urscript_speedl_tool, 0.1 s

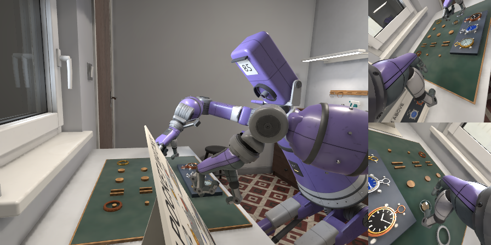R -63 291 834, 0 100 0, -74 0 -67, 29, tips 16 16 107, 16 78 108, 6 43 74, -10 40 66. L 78 253 464, 0 100 -1, 89 0 -46, 34, tips 15 -13 110, 15 -80 111, 6 -43 74, -10 -41 66. Base. Camera 1114, 0 15 99, 100 -3 0

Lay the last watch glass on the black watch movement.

speedl(in_tool([0.000, 0.005, 0.000, -0.03, -0.02, -0.05]), a=5) # right
rq_move(178) # right
set_thumb([0.000, 0.000, 0.000]) # right
set_index([0.000, 0.000, 0.000]) # right
set_middle([0.000, 0.000, 0.000]) # right
set_ring([0.000, 0.000, 0.000]) # right
speedl(in_tool([0.000, 0.000, 0.000, 0.00, 0.00, 0.00]), a=5) # left
rq_move(165) # left
set_thumb([0.000, 0.000, 0.000]) # left
set_index([0.000, 0.000, 0.000]) # left
set_middle([0.000, 0.000, 0.000]) # left
set_ring([0.000, 0.000, 0.000]) # left
set_base([0.000, 0.000, 0.00])
